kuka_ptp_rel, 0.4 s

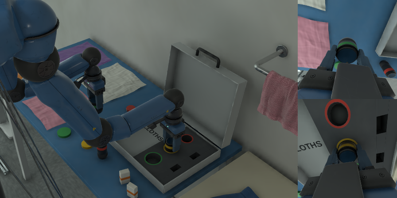R joints -1 19 76 0 -94 1, 550 -205 57, 0 0 -100, 0 -100 0, 47. L joints -12 -1 110 0 -109 12, 416 143 107, 0 0 -100, 0 -100 0, 55. Torso joints 741. Base. Camera -222 -1116 1198, 47 64 -61, 81 -59 0

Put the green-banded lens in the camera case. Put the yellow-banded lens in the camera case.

R: PTP_REL {A1 -0.05, A2 -0.35, A3 0.66, A4 -0.02, A5 -0.21, A6 0.05}
R: GRIP(68.2)
L: PTP_REL {A1 -0.02, A2 -0.25, A3 0.38, A4 -0.01, A5 -0.04, A6 0.02}
L: GRIP(49.5)
